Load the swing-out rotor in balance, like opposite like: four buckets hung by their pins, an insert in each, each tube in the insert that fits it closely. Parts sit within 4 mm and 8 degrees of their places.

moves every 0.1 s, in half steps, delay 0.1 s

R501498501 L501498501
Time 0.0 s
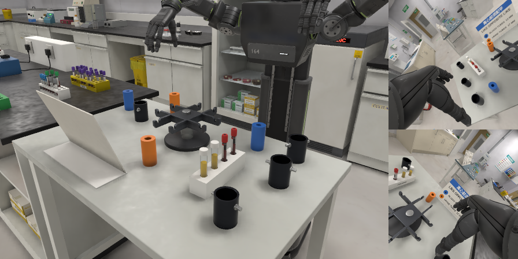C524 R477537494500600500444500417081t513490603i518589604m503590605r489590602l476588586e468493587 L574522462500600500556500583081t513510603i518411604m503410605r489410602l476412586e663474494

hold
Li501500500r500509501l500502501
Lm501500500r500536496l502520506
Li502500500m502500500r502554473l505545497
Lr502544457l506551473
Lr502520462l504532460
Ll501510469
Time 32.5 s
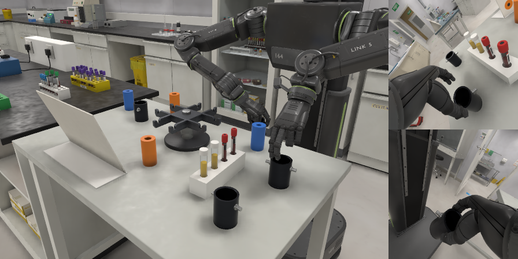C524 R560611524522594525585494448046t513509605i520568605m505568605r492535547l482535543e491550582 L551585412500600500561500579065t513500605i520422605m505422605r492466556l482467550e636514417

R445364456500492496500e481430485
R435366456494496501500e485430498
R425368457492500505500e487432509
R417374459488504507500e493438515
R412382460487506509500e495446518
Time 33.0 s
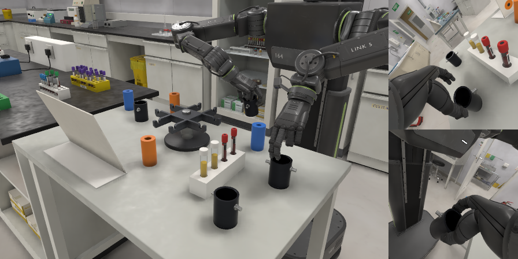C524 R547586516521595524587493451046t513509605i520568605m505568605r492535547l482535543e488537582 L551585412500600500561500579065t513500605i520422605m505422605r492466556l482467550e636514417

R404390460485510509500e499452521
R397398460485510509500e499456516
R387410458485512509500e499460509
R378424453485514509500 Le497496501
R371442449484514511500
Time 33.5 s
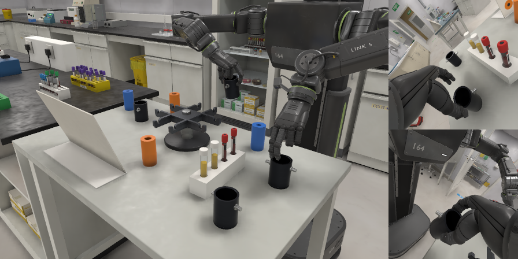C524 R526567507516598512584493446046t513509605i520568605m505568605r492535547l482535543e488528585 L551585412500600500561500579065t513500605i520422605m505422605r492466556l482467550e636514417

R368458446484516511500
R366478445484514514500
R365492444486514515500e496484462 Le497498501
R362506445489514517500e495480452
R361516446492514516500e497474446
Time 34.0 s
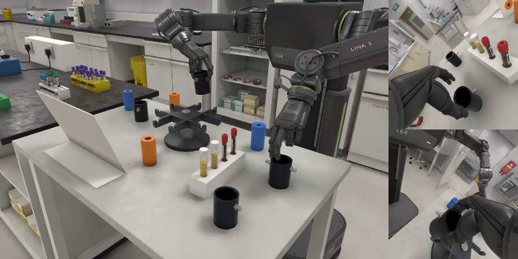C524 R499563496510600502579493439046t513509605i520568605m505568605r492535547l482535543e487525580 L551585413500600500561500579065t513500605i520422605m505422605r492466556l482467550e636513417

R374522455496512517500e497482441
R392526464499508516500e498490440
R417524473e500492445
R439520480501504510500e503490459
R464514489e501492469
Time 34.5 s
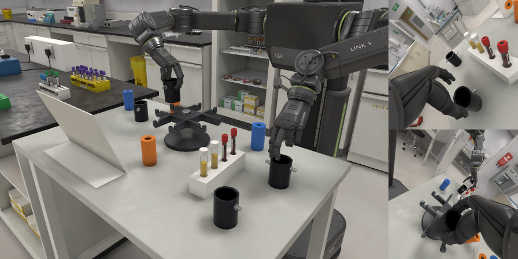C524 R478567489502600500576498435046t513509605i520568605m505568605r492535547l482535543e486523570 L551585412500600500561500579065t513500605i520422605m505422605r492466556l482467550e636513417

R482508495e500496481
Re501496491
R500498500t500511499i500495500m499494498r500501500
hold
hold
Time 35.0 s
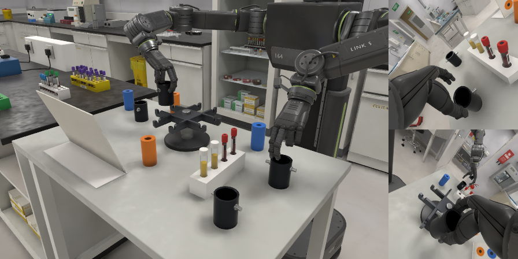C524 R475568488500600500575500434046t513509605i520568605m505568605r492536547l482535543e487522569 L551585413500600500561500579065t513500605i520422605m505422605r492466556l482467550e636513417

R502508501 L503514499e498522496
R502518504 L504530500e499536494
R502526504 L506546499
R502530504 L506550499
R501532503 L503544499
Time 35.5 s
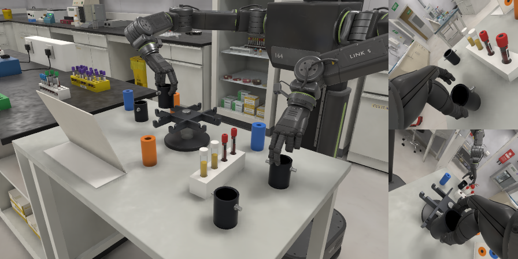C524 R475572488500600500575500434046t513509605i520568605m504568605r492536547l482535543e486523569 L552591412500600500561500579065t513500605i520422605m505422605r492466556l482467550e636518416

R502538501 L502536501
R502542501 L502522501
R502544501
R501544503
R501542503
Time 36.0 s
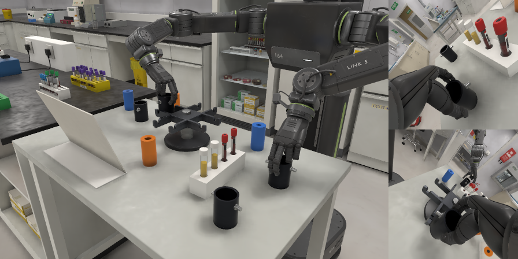C524 R475580488500600500575500434046t513509605i520568605m504568605r492536547l482535543e486527568 L552595412500600500561500579065t513500605i520422605m505422605r492466556l482467550e635521416

R502538504
R502530501
R502522501
R502514501
R502508501
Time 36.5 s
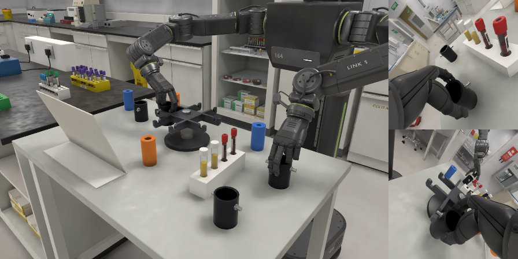C524 R475586488500600500575500434046t513509605i520568605m504568605r492536547l482535543e486530568 L552595412500600500561500579065t513500605i520422605m505422605r492466556l482467550e635521416

hold
hold
R502502501t500509500i500496500m500496500 Lt500499500i500502500m500503500
Rt500503500i500499500m500499500 Lt500493500i500508500m500508500
Rt500499500i500501500m500501500 Lt500489500i500512500m500512500
Rt500499500i500501500m500501500 Lt500490500i500511500m500512500
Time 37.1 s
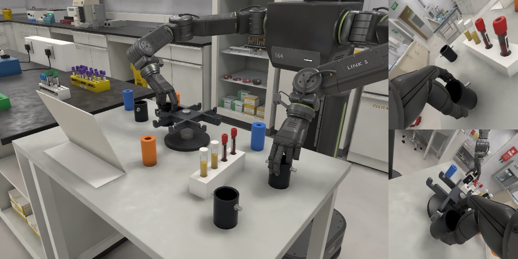C524 R475587488500600500575500434048t513508605i521568606m505568605r492536547l482535543e487531567 L552595412500600500561500579056t513496605i520427605m505427605r492466556l482467550e635521416

Rt500498500i500502500m500502500 Lt500490500i500505500m500505500
Rt500498500i500503500m500502500 Lt500499500i500501500m500501500
Rt500495500i500506500m500506500r500499501l500499501 Lt500494500i500502500m500502499r500500498l500500498
Rt500494500i500508500m500508500r500500503l500500502 Lt501490499i500504499m500505498
Ri499506500r500498505l500499503 Lr500500497l501500498
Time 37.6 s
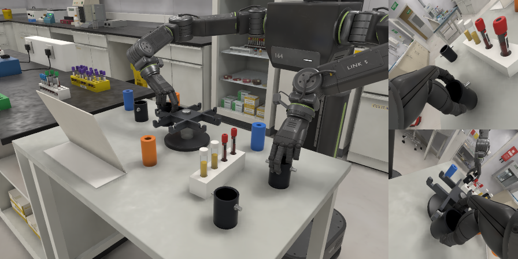C524 R475587488500600500575500434057t513504605i521574606m505573605r492536548l482535543e487531567 L552595412500600500561500579047t513492605i520432606m505432605r492466555l482467549e635521416

Rm501504500r500499503l501498505 Lt501489499i499505499m500506499l501500498
Rr500498503 Li499506500r500500498
Rm501503500r500499503l500500502 Lr500500498l500500498
Rl500500502 Lr500500498l500500498
Rm500503500
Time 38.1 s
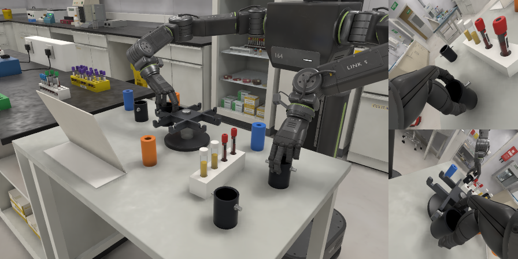C524 R475587488500600500575500434065t513500605i520578606m505576605r492533554l482533549e487531568 L552595412500600500561500579046t513492605i520432605m505433605r492466551l482467546e635521416

Rm500504500r500500501 Lr500500498l500500498
Rr500500501
hold
R503496502m501504500 L502496501502502501500r500499498l500499499
R503478502 L502478504502506501500
R502456504500504500500m501504500e498476503 L499456509500512500500
R495434511500520500500m500504500e497466524 L491430532500530500500
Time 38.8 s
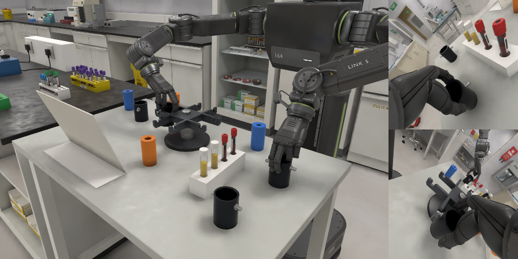C524 R475585488500600500575500434066t513500605i520578606m506580605r492533555l482533550e486530568 L552593412500600500563500578046t513492605i520432605m505433605r492466548l482466543e636520416

R483426522500540500500m499499500 L483414560500550500500
R471442538500566500500m499498500 L472414596500574500500t500489499r499499499l500499499
R460466551500588500500m500497500e509472594 L462424618500590500500e494460506
R455486555500602500500e512474600 L451436628500602500500e474456507
R457496553497608501500m500499500e518476595 L442446627502608501500e452458508
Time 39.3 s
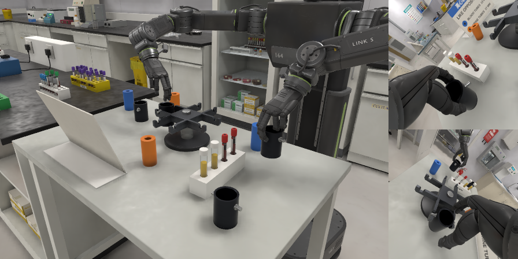C524 R470575495500600501539501408066t513500605i520578606m506578605r492533555l482533550e487523583 L546578429500600500591500541046t513492605i520433606m505433605r491465547l482465543e637512417

R459502550497610501500e518478583 L430450617502610501500e430460510
R463506547497610501500e520478572 L416452605502612501500
R465508547497610501500 L394452591501610503500
R466508545496610500500 L377452580501608503500
R465508544497610501500 L369458571502596504500
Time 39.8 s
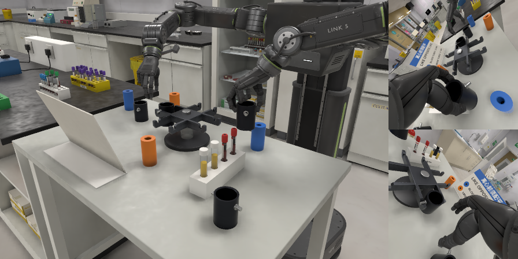C524 R462577505500600501466501406065t513500605i520578606m505578605r492533555l482533550e491519597 L529570449502600499595498468046t513492605i520433606m505433605r491465547l482465543e619507419

R463508543497612501500 L374468564505582503500
R459508545499612502500 L398488551505558503500
R457510548499612502500e495496485 L429504537505536503500
R458516551499606502500 L460510522
R459520550501598503500
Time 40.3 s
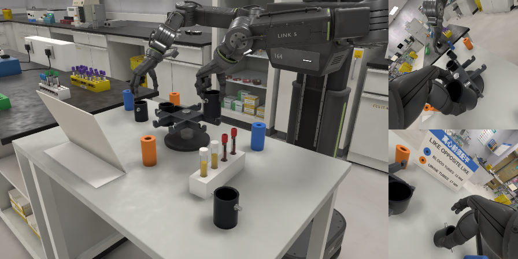C524 R453579514501600499411500454065t513500605i520578606m505578605r492533555l482533550e491519598 L510567459501600501575500434046t513492605i520433606m505433605r491465547l482465543e598516425

R465528544501576503500
R473532535502550501500
R483528522502528501500 L502500501499500502500
hold
hold
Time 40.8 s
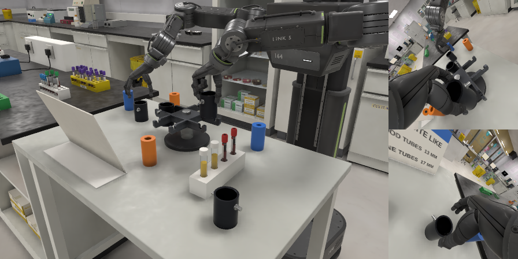C524 R448585520500600499401500487065t513500605i520578606m505578605r492533555l482533550e490521595 L509568459500600501575500433046t513492605i520433606m505433605r491465547l482465543e597516425

hold
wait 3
R504496500 L504498498
R507496500
hold
L506496499
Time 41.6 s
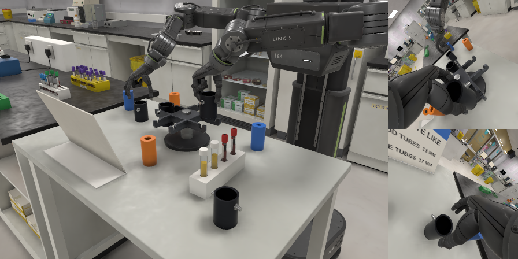C524 R448585520500600500401500488065t513500605i520578606m505578605r492533555l482533550e490521595 L509568459500600500575500433046t513492605i520433606m505433605r491465547l482465543e597516425

hold
hold
hold
R500512500 L503508499500502500500
R498528499501498498500 L503518499500504500500
R498542499 L502526501e492514502
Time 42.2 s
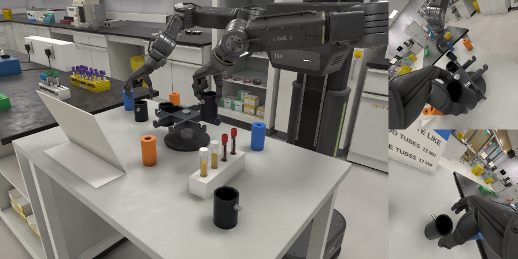C524 R448586520500600500401500488065t513500605i520578606m505578605r492533555l482533550e490521595 L509568459500600500574500433046t513492605i520433606m505433605r491465547l482465543e597517425

R499548497 L502528501e492514502
R501544498 L502532501e494514501
R502534501 L503536499e494518501
R502520501 L503542499e494522501
L503544499e494526501
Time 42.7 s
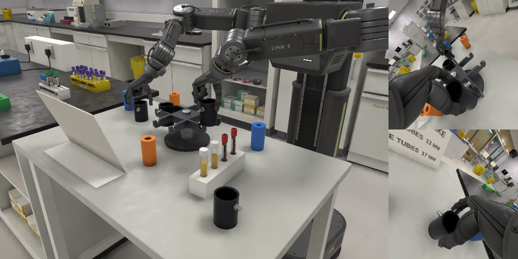C524 R447594520501600500401501487065t513500605i520578606m505578605r492533555l482533550e489524593 L509575459500600500573500432046t513492605i520433606m505433605r491465547l482465543e596520425

L504544500e492526502
R503500499 L504542500e494526501
L504538500e494524501
L504530500e493516503
L503524502
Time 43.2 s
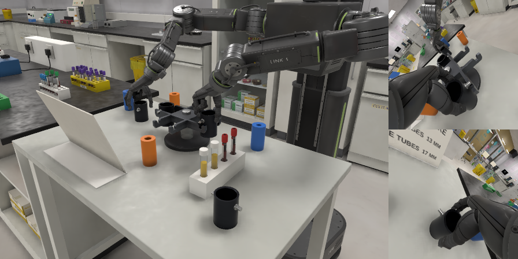C524 R447595520501600500401501487065t513500605i520578606m505578605r492533555l482533550e489524592 L509584458500600500573500432046t513492605i520433606m505433605r491465547l482465543e595524425

L502516501
hold
hold
hold
Rt500502500i500498500m500497500 L503500499t499492499i500504499m500504499r500499500
Rt500508500i500493500m500492500 Lt500497500i500501500m500501500
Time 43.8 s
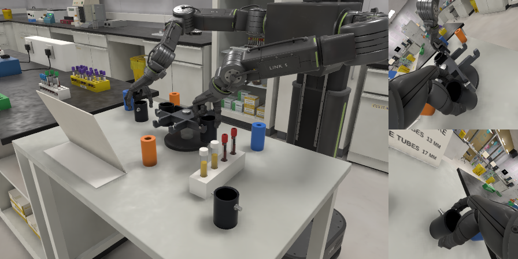C524 R447595520501600500401501487065t513500605i520578606m505578605r492533555l482533550e489524592 L509587459500600500573500432046t513492605i520433605m505433605r491465547l482465543e595525426

Rt500512500i500489500m500488500 Lt500501500i500499500m500499500r500501500
Rt500511500i500489500m500488500 Lt500501500i500499500m500499500r500501500
Rt500509500i500491500m500495500 Lt500502500i500498500m500498500
Rt500500499i500500499m500499500 Lt500502500i500497500m500497500
Rt500505500i500499500m500497499 Lt500505500i500493500m500493500r500500501l500500501
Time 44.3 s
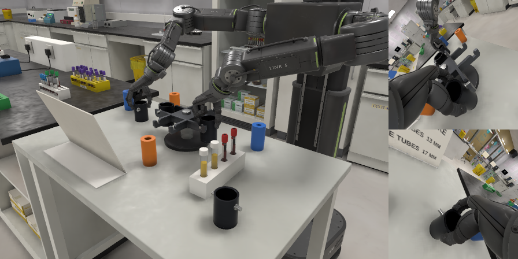C524 R447595520501600500401501487047t513508605i520567606m505568606r492533555l482533550e489524592 L509587459500600500573500432051t513494605i520430605m505431605r491465547l482465542e595525425

Rt501510499i499497499m500495498r500500498l500500498 L504498500t500506500i500492500m500492500r500501503l500501503
Rt501511500i499496500l501500498 Lt500504500
Rt501512499i500495500m500493499r500500497 Lm500496500r500501506l501501504
Rl501500498 Lm500496500l500500503
Rt500511499i500494499r500500498
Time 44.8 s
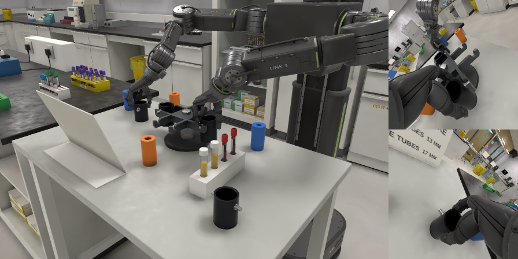C524 R447595520501600500401501487046t513509605i520568606m505568605r492533553l483533548e489524592 L509587458500600500574500432064t513499605i520422605m505424605r492467552l482466547e595525425

Rr500500498l500500498 Lm500496500r500500502l500500501
Ll500500501
Ri499495500r500500498l500500498
Lm500496499l500500501
Lm500495499l501501502
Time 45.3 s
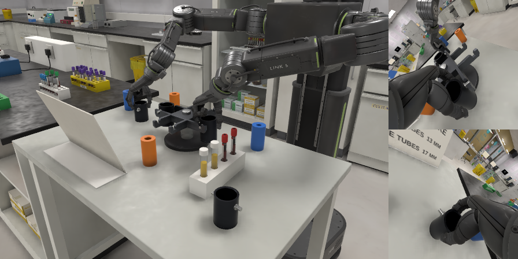C524 R447595520501600500401501487046t513509605i520567605m505568606r492533550l483533545e489524592 L509587458500600500574500432064t513499605i520422605m505423606r492467555l481466549e595525425

Rr499501498l500501499
hold
hold
Lm500495500
R504490500r500501499l500501499 L501492503
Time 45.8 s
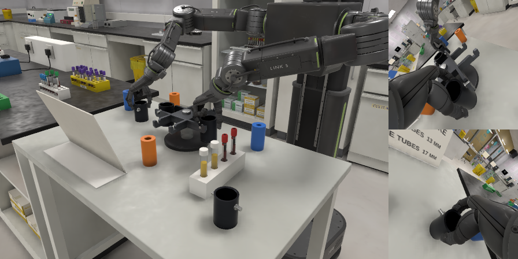C524 R447595520501600500401501487046t513509605i520567606m505568606r492534548l482534544e489524592 L509587458500600501574500432064t513499605i520422605m505423605r492467555l482467550e595525425

R509474501500496500500 L501472503
R526452500499490502500 L502450494500496500500m500495500
R558436499501480503500e511476531 L505430470500488500500m500499500
R594424498502470501500 L509426437500474500500m500503500
R625424494502456501500 L515438395500456500500
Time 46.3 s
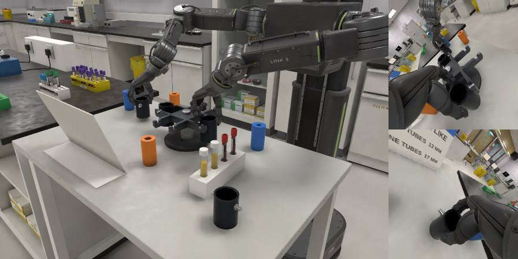C524 R452589520500600500402500481046t513509605i520567606m505568606r492535547l482535543e491521597 L509579456500600501576500435067t513499605i520422605m505418605r492467555l482467550e598521424

R644426490501446498500r500501500 L516456363500438500500m500503500e550464482
R651430480501438498500 L518474345500422500500e550460485
R650430466501432498500 L516482337500412500500
R643432447500430500500 L518488335498404499500
R635432427500428500500e488464459 L517490333497400501500
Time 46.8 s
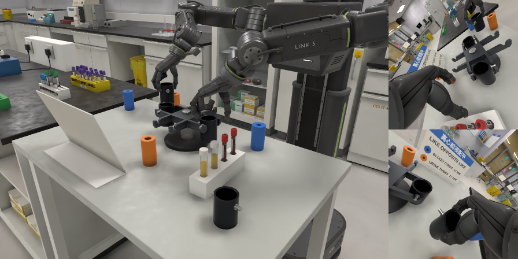C524 R479575516499600500416500446046t513509605i520567606m505568606r492536547l482535543e494518604 L511572429500600501597500475065t513499605i520422605m505422605r492467555l482467550e607514421

R625434409501432498500e480450428 L518494331497398501500
R615444398501438498500e478446405 L517500333497398501500
R606462394501446498500e479452389 L517508333497404501500e475502510
R589488405499458497500e484468392 L516524342497412501500e463526510
R564514429498472499500 L515546362497426501500
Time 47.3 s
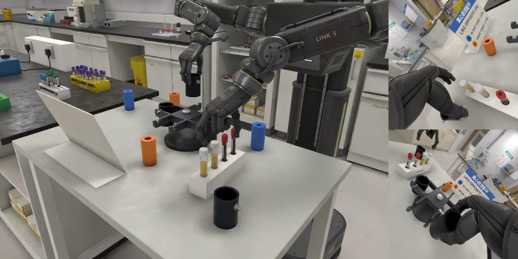C524 R501564498499600501445500416046t513509605i520567606m505568606r492536547l482535543e490509587 L514572397500600501591499541065t513499605i520422605m505422605r492467555l482467550e605511422

R540528459498484499500 L514562390496442500500
R522524481498492499500 L508566429496460500500
R510514495 L505556463
L503538485
L502520497497496501500
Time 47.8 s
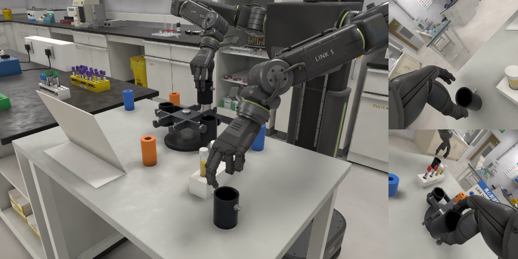C524 R508568491499600500454500411046t513509605i520567606m505568606r492536547l482535543e489510580 L515583379500600501573499568065t513499605i520422605m505422605r492467555l482467550e599519424

hold
hold
hold
hold
hold
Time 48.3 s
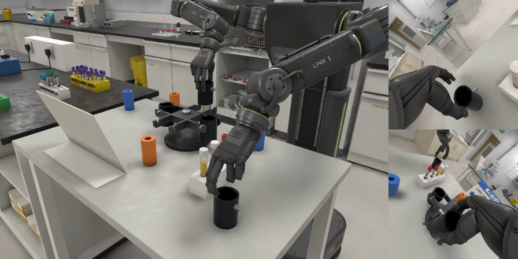C524 R508568491499600500454500411046t513509605i520567606m505568606r492536547l482535543e489510580 L515585378500600500572500569065t513499605i520422605m505422605r492467555l482467550e599520424

hold
L502498504
R499498502
hold
hold
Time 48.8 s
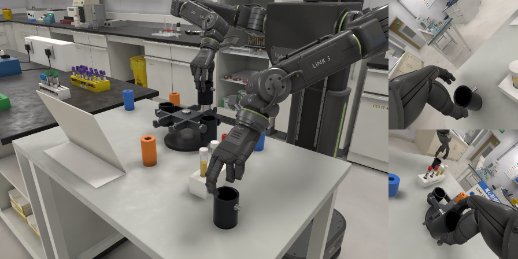C524 R508568491499600500454500411046t513509605i520567606m505568606r492536547l482535543e489510580 L515585378500600500572500569065t513499605i520422605m505422605r492467555l482467550e599520424

hold
hold
hold
hold
hold
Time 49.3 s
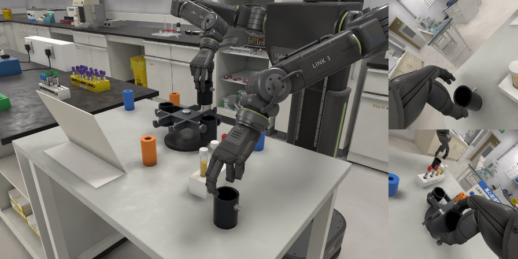C524 R507568491500600500454500411046t513509605i520567606m505568606r492536547l482535543e489510580 L515585378500600500572500569065t513499605i520422605m505422605r492467555l482467550e599520424

hold
R503506499 L502512501
R504512498500498500500 L502526501
R503520499 L502542501
R503526499 L503548502
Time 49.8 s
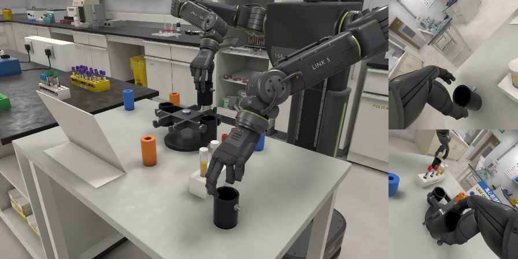C524 R508570490500600500454500411046t513509605i520567606m505568606r492536547l482535543e488511579 L515587378500600500572500569065t513499605i520422605m505422605r492467555l482467550e598522424

R502532501 L503544502
R502538501 L503534502
R502542501 L503520502
R502546501
R502544501e497520486
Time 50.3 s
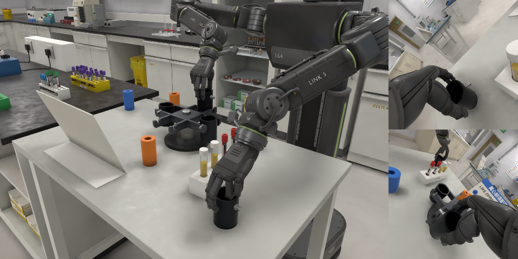C524 R507577490500600500455500411046t513509605i520567606m505568606r492536547l482535543e487515578 L515595378500600500572500569065t513499605i520422605m505422605r492467555l482467550e597526424

R502542501
R503538502
R502530501
R502522501
R502516501
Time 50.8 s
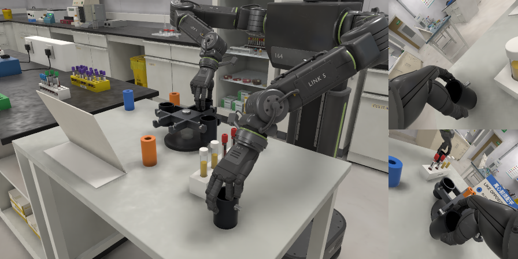C524 R507585490500600500455500411046t513509605i520567606m505568606r492536547l482535543e487519577 L515595378500600500572500569065t513499605i520422605m505422605r492467555l482467550e597526424

hold
hold
hold
hold
hold
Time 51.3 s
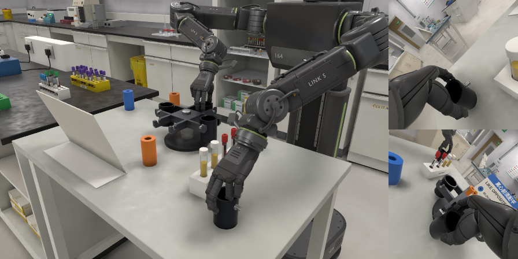C524 R507587490500600500455500411046t513509605i520567606m505568606r492536547l482535543e487519576 L515595378500600500572500569065t513499605i520422605m505422605r492467555l482467550e597526424

hold
hold
hold
R501500503t500507500i500497500m500496499 Lt500496500i500504500m500505500
Rt500501500i500499500m500499500 Lt500490500i500510500m500510500
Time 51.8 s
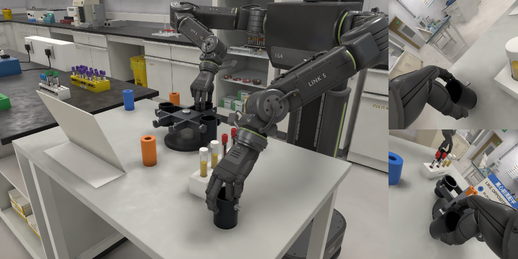C524 R507587490500600500455500411046t513509605i520567606m505568606r492536547l482535543e487519576 L515595378500600500572500569065t513499605i520422605m505422605r492467555l482467550e597526424

Rt500499500i500501500m500501500 Lt500488500i500512500m500512500
Rt500499500i500502500m500502500 Lt500489500i500511500m500511500
Rt500498500i500502500m500502500 Lt500498500i499500500m500501500
Rt500497500i500503500m500503500 Lt500493499i499500499m500501499r500499498l500500498
Rt500493500i500508500m500508500r500500501l500500501 Lt501490499i499502500m500502499r500500497
